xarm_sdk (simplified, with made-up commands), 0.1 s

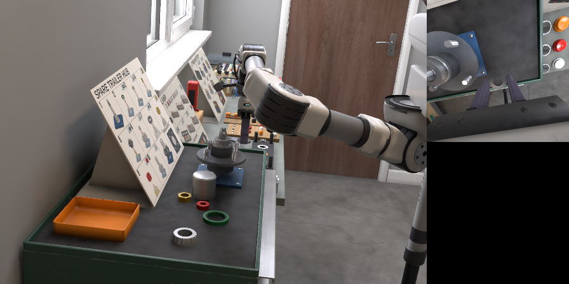R 625 -186 89, 0 0 -100, 1 -100 0, 37. Base. Camera 582 1265 567, 8 -94 -33, -99 -11 7
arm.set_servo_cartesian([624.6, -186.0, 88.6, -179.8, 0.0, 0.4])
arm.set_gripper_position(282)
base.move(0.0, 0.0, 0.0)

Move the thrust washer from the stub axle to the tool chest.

arm.set_servo_cartesian([613.7, -205.1, 39.6, -180.0, 0.0, 0.4])
arm.set_gripper_position(0)
base.move(-0.1, 0.0, 0.0)
